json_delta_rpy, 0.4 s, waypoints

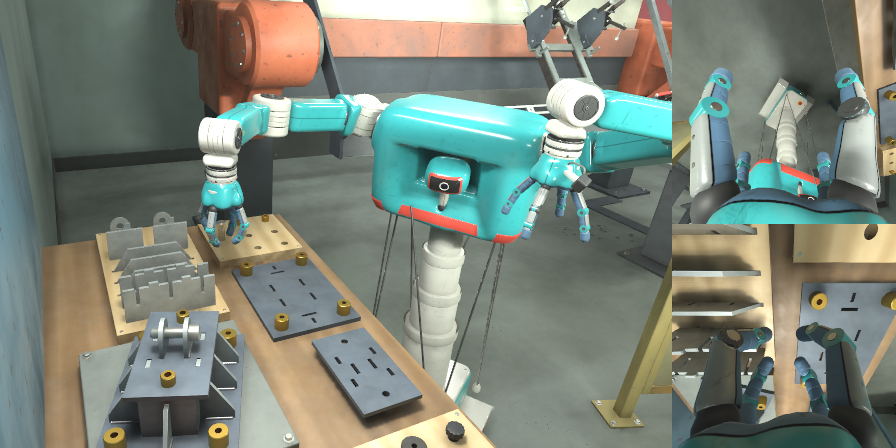R 618 -293 110, 0 0 -100, -22 98 0, 39, tips 0 -26 123, 27 0 123, 0 26 123, -27 0 123. L 420 287 242, 0 0 -100, 98 -22 0, 126, tips 0 73 123, 73 0 123, 0 -73 123, -73 0 123. Base. Camera 1361 377 616, -79 -43 -43, -51 86 7

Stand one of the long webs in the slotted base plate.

{"right": {"position": {"x": -0.1, "y": -0.1, "z": 0.0}, "thumb": {"thumb_x": 0.0, "thumb_y": 0.0, "thumb_z": -0.1}, "index": {"index_x": 0.3, "index_y": 0.0, "index_z": -0.1}, "middle": {"middle_x": 0.0, "middle_y": 0.1, "middle_z": 0.0}, "ring": {"ring_x": -0.3, "ring_y": 0.0, "ring_z": -0.1}}, "left": {"position": {"x": 0.3, "y": -0.1, "z": -0.1}, "rotation": {"roll": 0.0, "pitch": -0.1, "yaw": -0.5}}, "base": {"forward": 44.6, "left": 0.0, "turn_left": 0.0}}
